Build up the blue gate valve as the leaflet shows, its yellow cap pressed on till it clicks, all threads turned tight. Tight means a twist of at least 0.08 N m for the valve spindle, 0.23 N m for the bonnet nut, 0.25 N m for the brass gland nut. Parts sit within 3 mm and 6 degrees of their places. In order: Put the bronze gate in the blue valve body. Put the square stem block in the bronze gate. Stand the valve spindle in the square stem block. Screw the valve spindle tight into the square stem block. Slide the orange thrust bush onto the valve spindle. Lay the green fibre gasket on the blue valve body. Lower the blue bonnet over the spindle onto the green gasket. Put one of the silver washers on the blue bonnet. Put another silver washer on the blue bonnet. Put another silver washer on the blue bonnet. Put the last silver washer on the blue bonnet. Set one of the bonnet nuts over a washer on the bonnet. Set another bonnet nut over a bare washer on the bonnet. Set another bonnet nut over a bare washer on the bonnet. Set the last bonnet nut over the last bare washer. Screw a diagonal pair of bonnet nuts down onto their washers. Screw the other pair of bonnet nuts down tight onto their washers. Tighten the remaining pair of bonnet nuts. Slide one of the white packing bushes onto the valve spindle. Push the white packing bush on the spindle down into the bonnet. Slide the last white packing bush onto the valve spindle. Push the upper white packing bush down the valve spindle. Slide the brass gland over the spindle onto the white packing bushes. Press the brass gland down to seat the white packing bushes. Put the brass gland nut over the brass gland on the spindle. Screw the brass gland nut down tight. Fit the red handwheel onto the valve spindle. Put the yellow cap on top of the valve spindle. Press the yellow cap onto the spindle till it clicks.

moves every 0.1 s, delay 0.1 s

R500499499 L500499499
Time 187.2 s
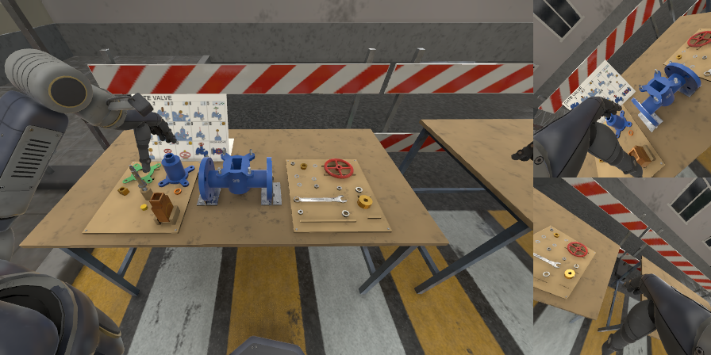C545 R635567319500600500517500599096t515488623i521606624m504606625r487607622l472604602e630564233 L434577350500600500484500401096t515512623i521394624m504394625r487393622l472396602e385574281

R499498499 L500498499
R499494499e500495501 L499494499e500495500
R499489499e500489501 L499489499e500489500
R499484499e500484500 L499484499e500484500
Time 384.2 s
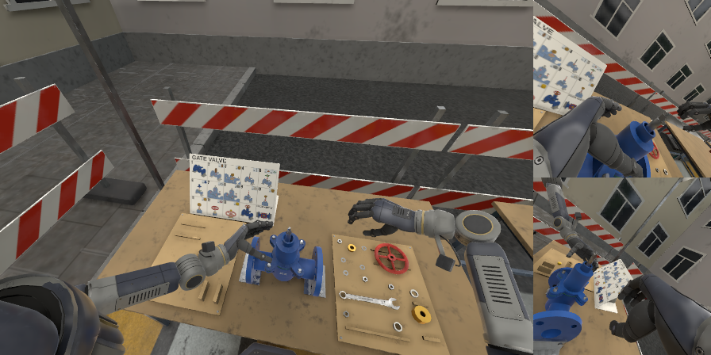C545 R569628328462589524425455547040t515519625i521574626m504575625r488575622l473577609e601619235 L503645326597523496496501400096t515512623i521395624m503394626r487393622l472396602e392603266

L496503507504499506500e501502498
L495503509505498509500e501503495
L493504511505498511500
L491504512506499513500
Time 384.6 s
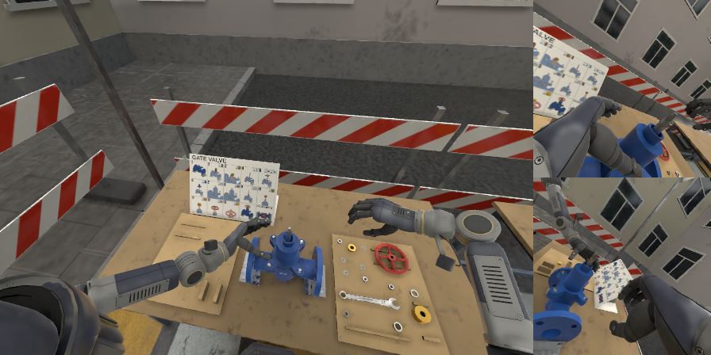C545 R569628328462589524425455547040t515519625i521574626m504575625r488575622l473577609e601619235 L501647330594533500498505400096t515512623i521395624m503394626r487393622l472396602e392604265

L490505512507500515500
L489505511507501516500
L486504510507503517500e502505493
L485503509507505518500e502505493
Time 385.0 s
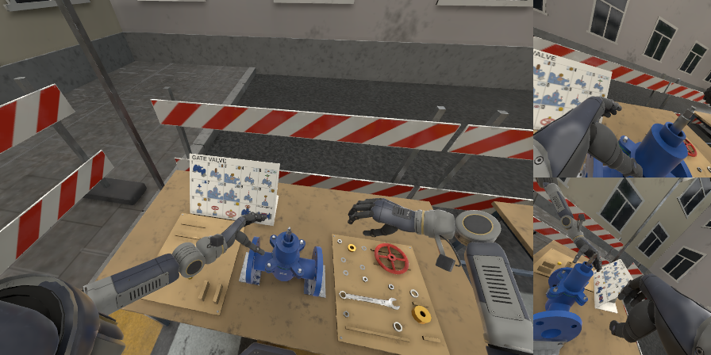C545 R569628328462589524425455547040t515519625i521574626m504575625r488575622l473577609e601619235 L496650336585553504496515401096t515512623i521395624m503394626r487393622l472396602e394607261

L485502506508507517500e504507490
L484500503508509517500e506508488
L485497500508511516500e506509489
L485495497509513515500e506509489
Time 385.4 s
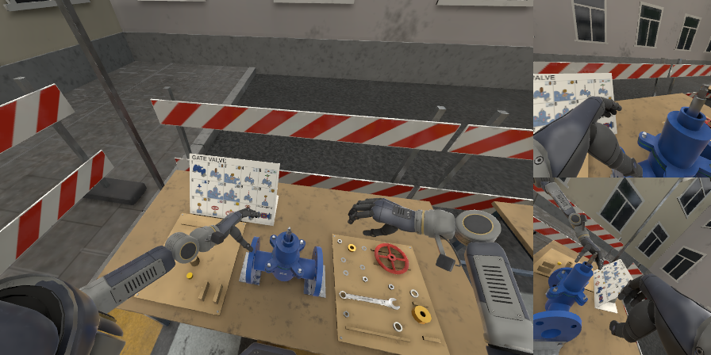C545 R569628328462589524425455547040t515519625i521574626m504575625r488575622l473577609e601619235 L490652339571570504483522404096t515512623i521395624m503394626r487393622l472396602e395609256

L485493495510515514500e507508489
L485490493510517512500e507507491
L486488492511518510500e507508491
L487487491512518508500e507508492
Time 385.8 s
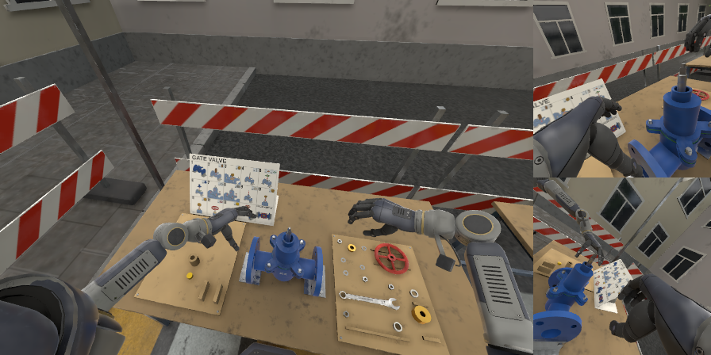C545 R569628328462589524425455547040t515519625i521574626m504575625r488575622l473577609e601619235 L482650337552585501455529416096t515512623i521395624m503394626r487393622l472396602e398613251

L488486490512518507500e507507493
L489486489513518505500e507506494
L490486489513516504500e506505494
L490486490513515503500e505505495
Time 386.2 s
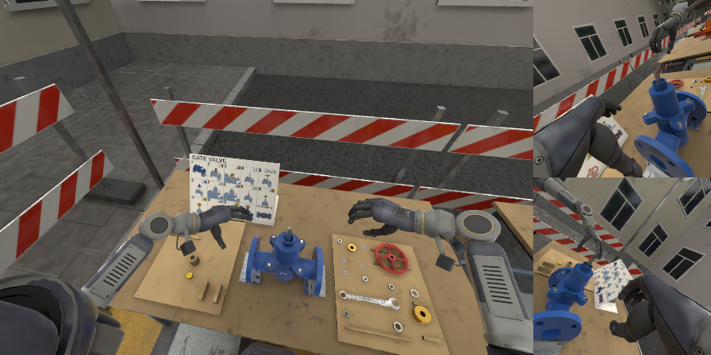C545 R569628328462589524425455547040t515519625i521574626m504575625r488575622l473577609e601619235 L476644333544590505431537438096t515512623i521395624m503394626r487393622l472396602e401616247

L492487492512513502500e505504497
L493489493510511501500e505503498
L494491493508509501500e504502498
L496494495506506501500e502502499
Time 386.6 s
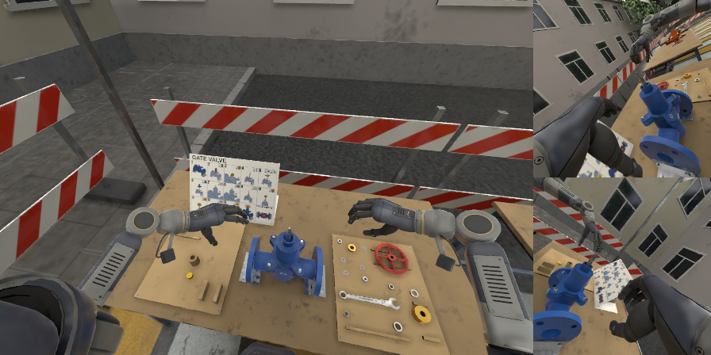C545 R569628329462589524425455547040t515519625i521574626m504575625r488575622l473577609e601619235 L472638330543590513419544461096t515512623i521395624m503394626r487393622l472396602e403618245

L498495496504504501500e501501500
L499497497502502500500
hold
hold
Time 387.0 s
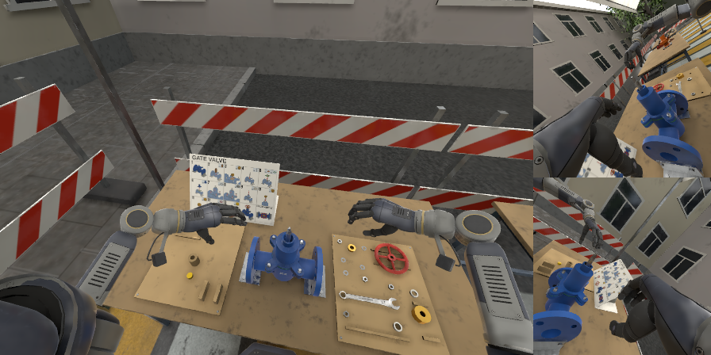C545 R569628329462589524425455547040t515519625i521574626m504575625r488575622l473577609e601619235 L471636329543589516416545469096t515512623i521395624m503394626r487393622l472396602e404619244

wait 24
Rt500498501i500504501m500496498r500499500
Rt500489501i498514501m500483489r500489496l501495500
Rt500478500i496524500m501472471r501473480l503480493
Rt500473498i495525497m502476461r502468460l507463473
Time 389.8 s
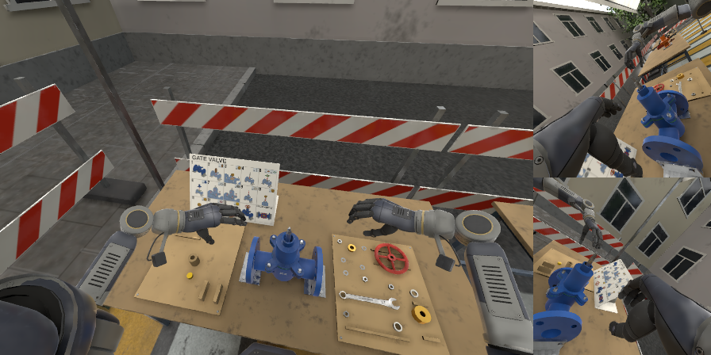C545 R569628329462589524425455547043t515516625i521580627m504568622r488572621l473576609e601619235 L471636329543589516416545469096t515512623i521395624m503394626r487393622l472396602e404619244

Rt500479497i496517496m502487467r502480455l505469457
Ri498508498r501492470l502485461
Rm500498492l500499478
Rt500499500m500500494r500500497
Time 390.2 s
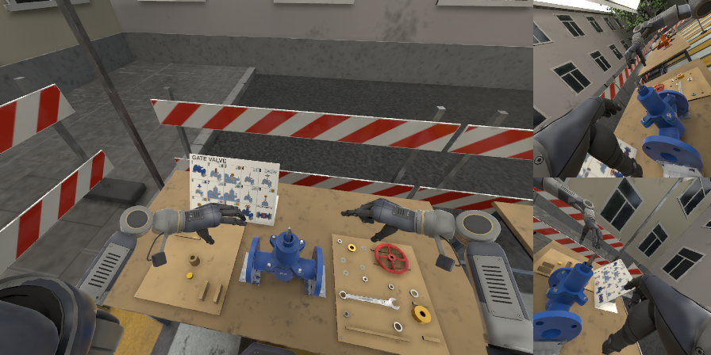C545 R569628329462589524425455547071t515489623i515605624m506544580r490541573l479538568e601619235 L471636329543589516416545469096t515512623i521395624m503394626r487393622l472396602e404619244

Rr500500498
Rr500500498
Rr500500498l500500499
Rr500500498
Rr500500498
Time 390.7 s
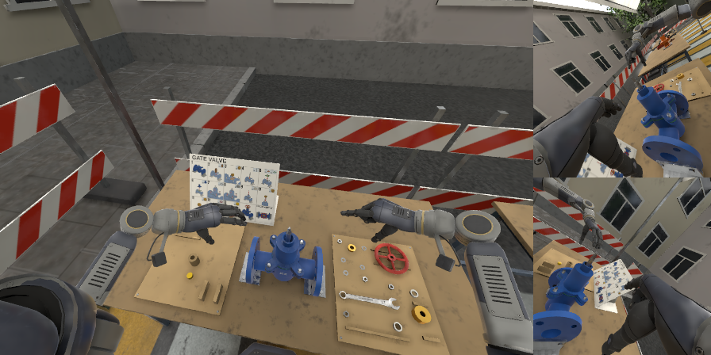C545 R569628329462589524425455547072t515488623i515606624m506544574r490540568l478539560e601619235 L471636329543589516416545469096t515512623i521395624m503394626r487393622l472396602e404619244

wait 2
R502509498498499497500t500506502i500488502 L506500498t500488502i500512502m501507500r500507500l500505503
R505521498495499495500t500512501i500483499 L512500497500501500500t500483502i500517502m501512500r500512500l500509505
R507532498493498492500i500485496 L511500497t500484501m500511500r500511500l500509505
R509540497492498490500t500510499i500488487 L506500498t500489500i500510500m500511500r500511500l500510504
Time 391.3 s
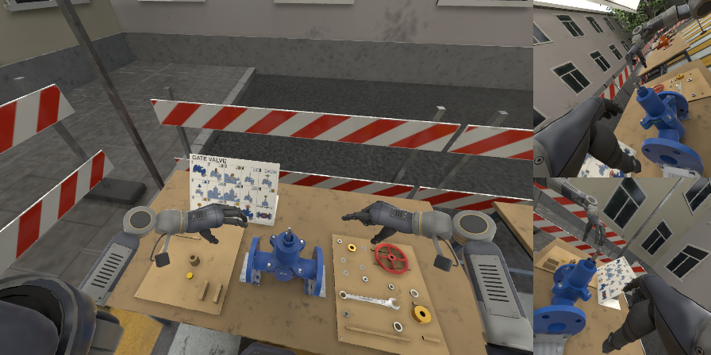C545 R570633328465591521422459548060t515494625i515594625m506544574r490540567l478539559e602619235 L474636328543589515416545470085t515502625i521405626m504400626r488400622l472400605e405619245

R510544497491498488500t500509495i501488485e505496505 L503499499t500489500i500509500m500511500r500511500l500511503
R511546496490498487500t500511488i501489488e506495507 Lt500487500i500509500m500512500r500511500l500513501
R511548496490499487500t501512484i501490495e504496509 Li500510500m500512500r500511500l500508499
R509548497491499489500t501510487i501492499e501498510 L499500499t500498500i500505500m500511500r500511500l500505498
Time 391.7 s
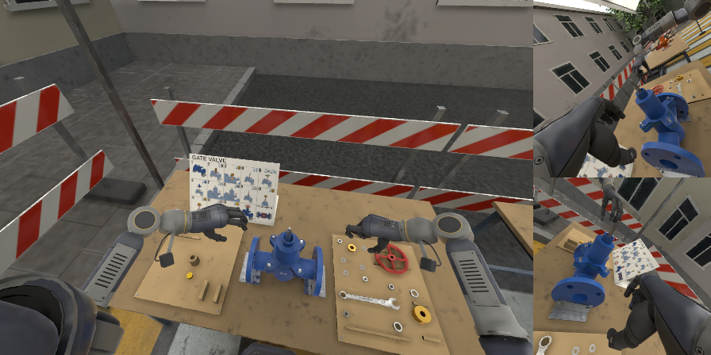C545 R575653326481598506416480550037t515508620i516577609m506544574r490540567l478539559e603617238 L476636328543589515416545470055t515487625i521418626m504415626r488414622l473416611e405620245

R508547498494499491500t501511493e497500510 Lt500498500i500505500m500506500r500505500
R506544498496499493500t500506499i500497499e495502509 Lt500497499i500504499m500501499r500504500l499502500
R502537498497500496500t500512496i502487494m500500498r500500498l501501498 Lt501482497i500511498m500504499
R501527498499500498500t500502499i499500500m500500499r500500499l501500500 Lt500496499i500503499m500502499
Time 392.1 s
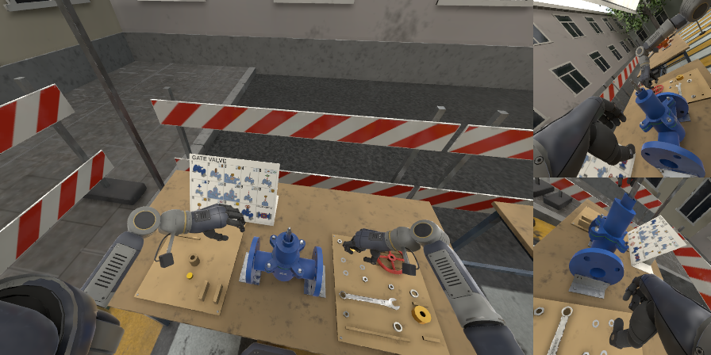C545 R579674325495600495413498549020t517521607i517569608m506544574r490540567l478539559e602617242 L475636328543589515416545470042t515482625i521426626m504424625r488423622l473422609e405620245

R500516499i499503502m500500501 Lt500503500i500497500m500501500
R500506499t501498501i499507503m500500501 Li500494501
R500501499 Lt500505501
hold
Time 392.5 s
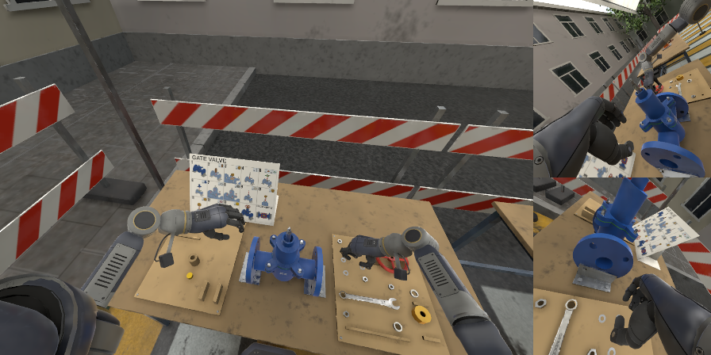C545 R580683325496600494413500549017t517524606i517568608m506544574r490540566l479539559e600619243 L476636328543589515416545470037t515479624i521427625m504426625r488425622l472423609e405620245

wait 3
R499502500 L500501499
R499508499e501507502 L500508499e498507501
R500516499e501516501 L499516499e498516501
R501522499e500521501 L499522499e500521500
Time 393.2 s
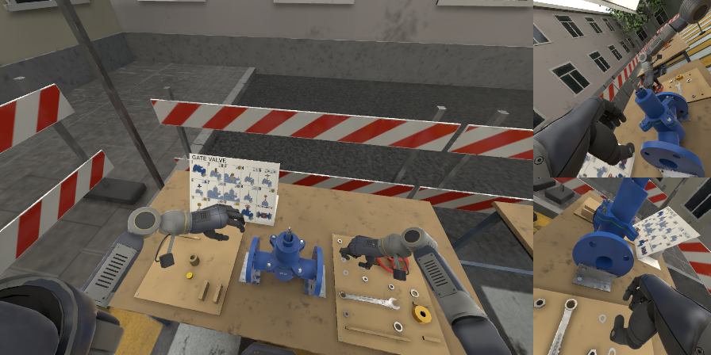C545 R579683325496600494413500549017t517525606i517569608m506544574r490540566l479539559e600619243 L476637328543589515416545470040t515481624i521426625m504426625r488425622l472423609e405620245

R500523499e499521502 L500524499e502522500
R499522499e499520502 L500523499e501521500
R500519499e500519501 L500519498e500520501
R500519499e500519501 L500518498e500520501
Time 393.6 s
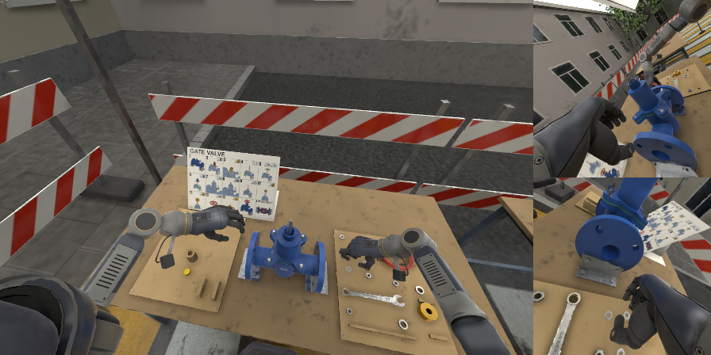C545 R580684325496600494413500549017t517525606i517569608m506544574r490540566l479539559e600620243 L475638328543589515416545470040t515481624i521426625m504426625r488425622l472423609e406621245

R500516499e501519500 L500516499e498519502
R500509499e502514500 L500509499e497514504
hold
hold
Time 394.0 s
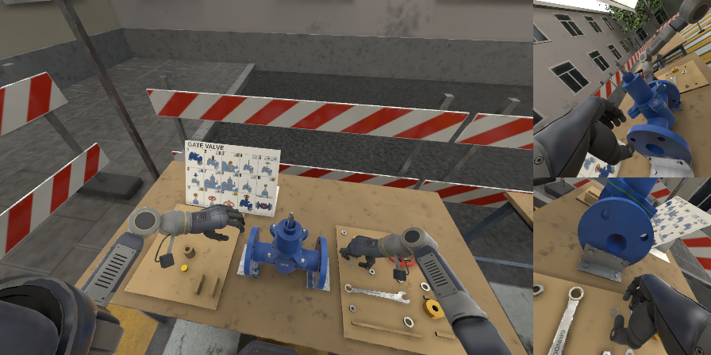C545 R580683325496600494413500550017t517525606i517569608m506544574r490540566l479539559e601618243 L475636328543589515416545470040t515481624i521426625m504426625r488425622l472423609e405619245

hold
hold
R499501500
R499509500
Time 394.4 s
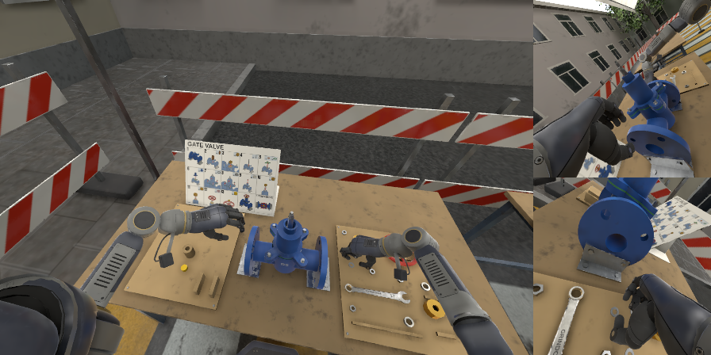C545 R580683325496600494413500550017t517525606i517569608m506544574r490540566l479539559e601618243 L476636328543589515416545470040t515481624i521426625m504426625r488425622l472423609e405619245

R500516499
R500516499
R500511500
R500508499
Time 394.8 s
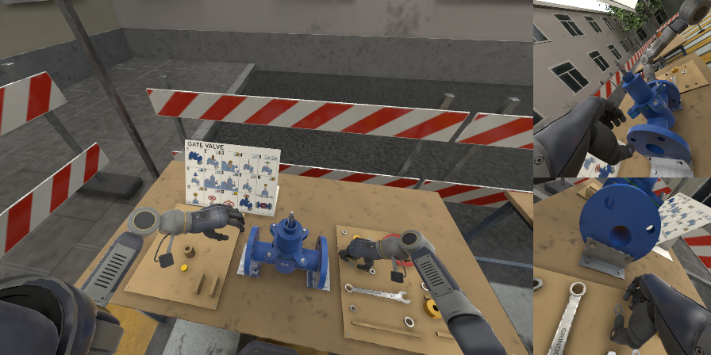C545 R580688325496600494413500549017t517525606i517569608m506544574r490540566l479539559e599619245 L476636328543589515416545470040t515481624i521426625m504426625r488425622l472423609e405619245

R500505499
R500502499
R500501499
hold
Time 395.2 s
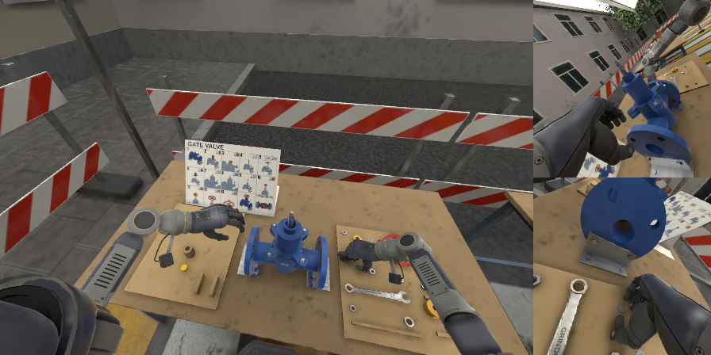C545 R580691325496600494413500550017t517525606i517569607m506544574r490540566l479539559e599620245 L476636328543589515416545470040t515481624i521426625m504426625r488425622l472423609e405619245

hold
hold
Rt500505500i500495500
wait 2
Ri500496500
Ri500496501
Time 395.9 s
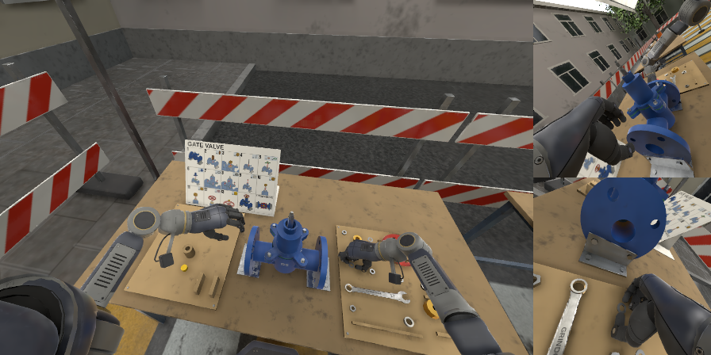C545 R580691325496600494413500550010t517529606i518564607m506543574r490540566l479539559e599620245 L476636328543589515416545470040t515481624i521426625m504426625r488425622l472423609e405619245

Rt500502501i500496501
Rt500503500i500496500
Rt500504500i500495500
Rt500500499i500499500
Rt501502499i501497499m500500499r500501499l500500499
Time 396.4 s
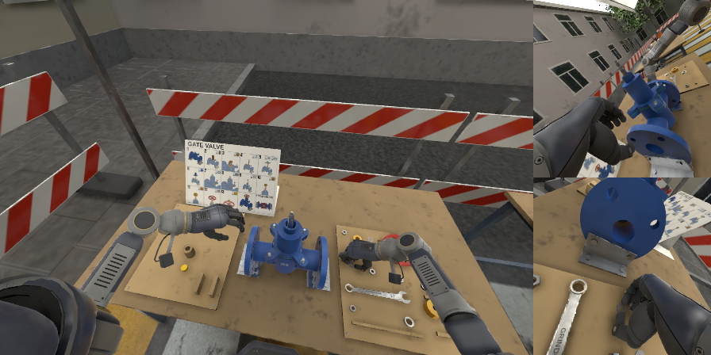C545 R580691325496600494413500550006t517531607i518561608m506543574r490540566l479539559e599620245 L476636328543589515416545470040t515481624i521426625m504426625r488425622l472423609e405619245

Rt501505497i501495497m500500497r500500497l500500498
Rl501500497
Rm500500497r500500497
Rt500504498m500500497r500500497l501501497
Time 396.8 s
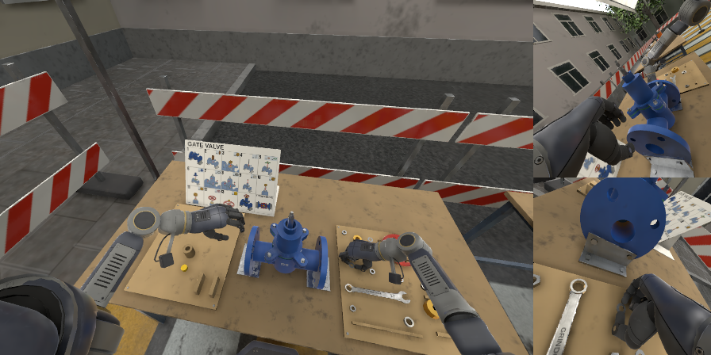C545 R580691325496600494413500550006t518531606i518561608m506544572r490540564l479539557e599620245 L476636328543589515416545470040t515481624i521426625m504426625r488425622l472423609e405619245

R500500499m500500497r500500497
R500498499m500500497r500500497l500500498
R500494499m500500497r500501497l500500498
R500490499
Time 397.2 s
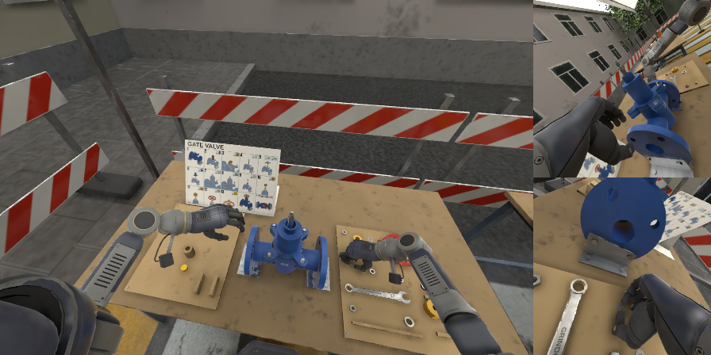C545 R580690325496600494413500549006t518531607i518561608m506544568r490540560l479540554e599620245 L476636328543589515416545470040t515481624i521426625m504426625r488425622l472423609e405619245

R500487499t500502498i501495498m500500497r500501498l500501498
R500484499t499501499i500497499m500501498r500501499l500501499
R500483499m500501500r500502500l500501501
R499485499m500500502r500501501
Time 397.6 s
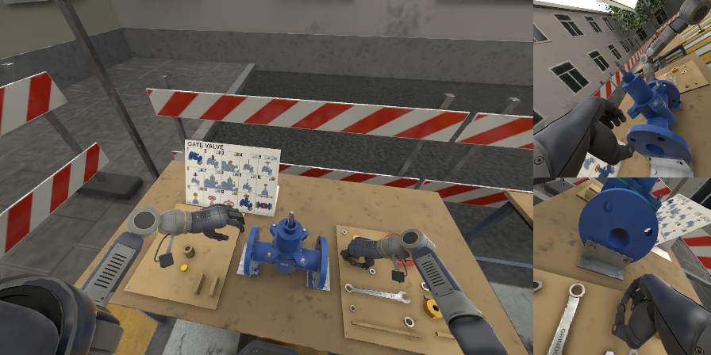C545 R580685325497600494413500550006t518531606i518561608m506544565r490541558l479540552e600619244 L476636328543589515416545470040t515481624i521426625m504426625r488425622l472423609e405619245

R500490499i501497498r500500502
R500495499
hold
hold
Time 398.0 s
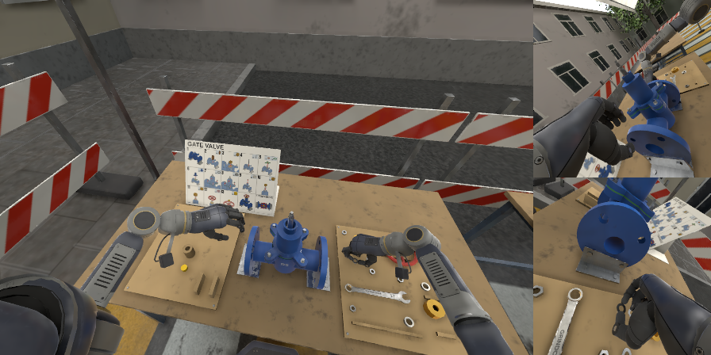C545 R580681325496600494413500550006t517531607i518561608m506544566r490541559l478541553e600619243 L476636328543589515416545470040t515481624i521426625m504426625r488425622l472423609e405619245

hold
Rm500500501l500499501
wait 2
R494491498500505500500e502500494
R488481497500509500500
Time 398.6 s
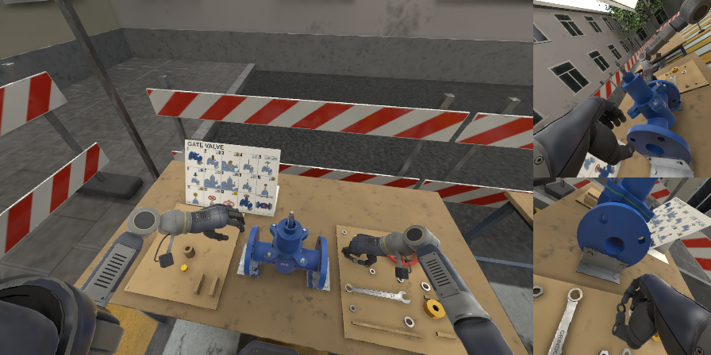C545 R580681325496600494413500550006t517531607i518561608m506544567r490541560l478540554e600619243 L476636328543589515416545470040t515481624i521426625m504426625r488425622l472423609e405619245

R482471494500513500500
R477464493500517500500
R475460492500519500500t500501499
R473458492500520500500t500502499i500496499
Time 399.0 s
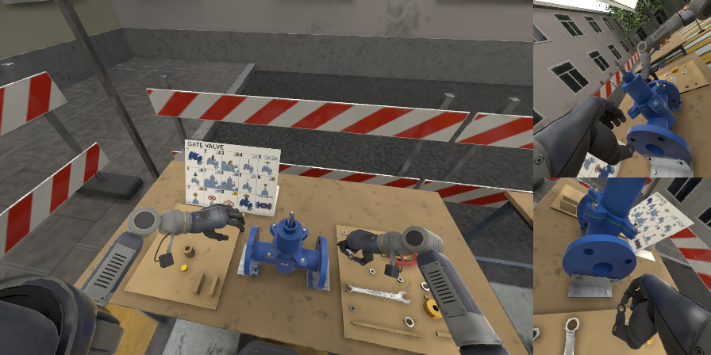C545 R571666323495600495427500568006t517531607i518561608m506544567r490541560l478540554e598621235 L476636328543589515416545470040t515481624i521426625m504426625r488425622l472423609e405619245

R472457492500521500500i500495498m500500499r499501499l501501499
R471458492499522500500t501503498m500500498r499501498l501501498
R468461491499523500500m500500497
R466464490500525500500t500504497i501494497r500501498l500501498
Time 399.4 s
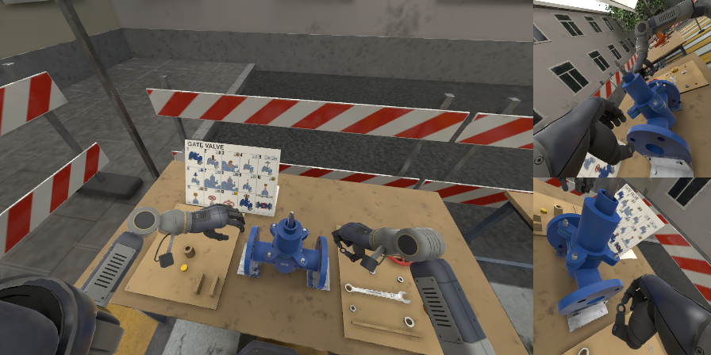C545 R558648320495600497453500588006t518531607i518561608m506544566r490542558l479541553e592625230 L476636328543589515416545470040t515481624i521426625m504426625r488425622l472423609e405619245

R464469489500527500500m500501498r500501498e483508514
R462474489500529500500e484506523
R463480489500529500500m500501499l500500499e486503531
R465486490500528500500e494496540
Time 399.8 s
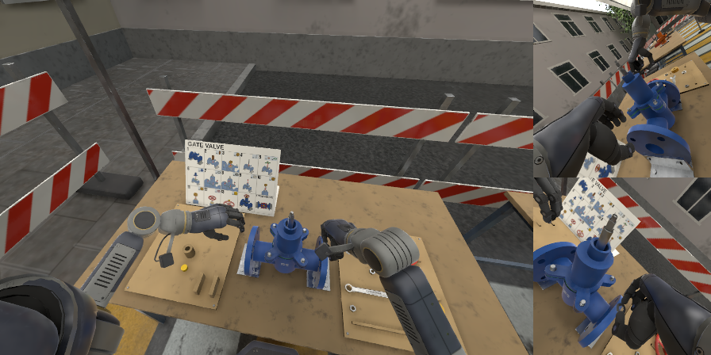C545 R542635315494600499493500600007t518531607i518561608m506545564r490543556l478542551e585629236 L476636328543589515416545470040t515481624i521426625m504426625r488425622l472423609e405619245

R468500491500525501500e487499531
R472515492501522501500
R482524493500514500500 L500499499
R493525496500506500500t499503498i501495497
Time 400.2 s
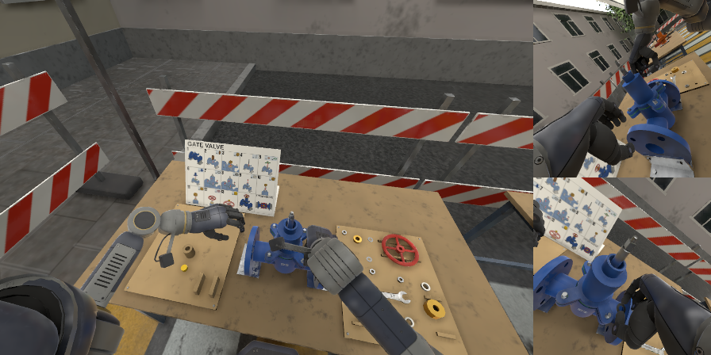C545 R528637312493600502528500596007t518531607i518561608m506545563r490543556l478542551e578630247 L476636328543589515416545470040t515481624i521426625m504426625r488425622l472423609e405619245

R499518499i501495498
R501509499t499501499i500497499m500500501l501500501
Ri501497498m500499502r500499502l501499502
R500500500m500499503
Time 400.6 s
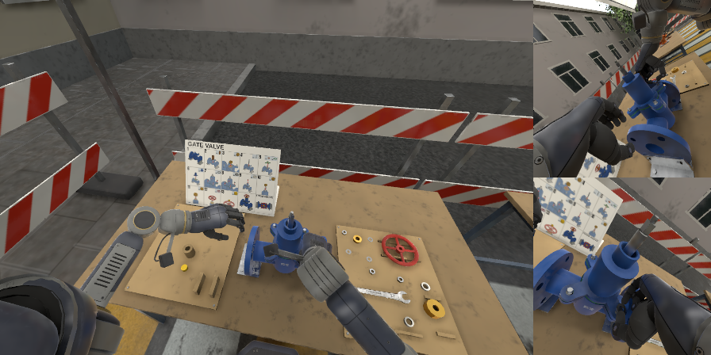C545 R528644311493600502531500595007t517531607i518561608m506545564r490543556l478542551e574632241 L476636328543589515416545470040t515481624i521426625m504426625r488425622l472423609e405619245

Rm500499503r500499503l501499502
hold
hold
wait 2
R501500499
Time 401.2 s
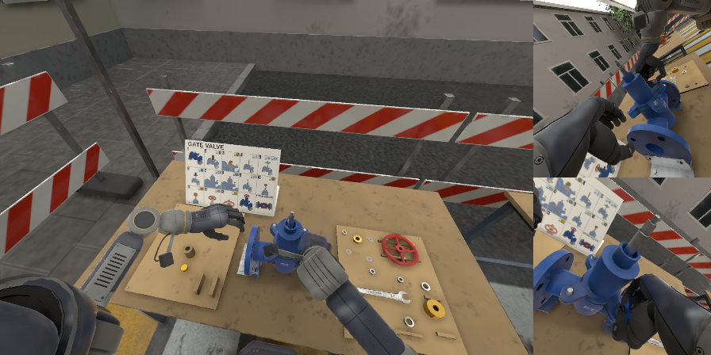C545 R527644312493600502531500595006t517531607i518561608m506544567r490542560l479540554e574632241 L476636328543589515416546470040t515481624i521426625m504426625r488425622l472423609e405619245

hold
R501500498
hold
hold
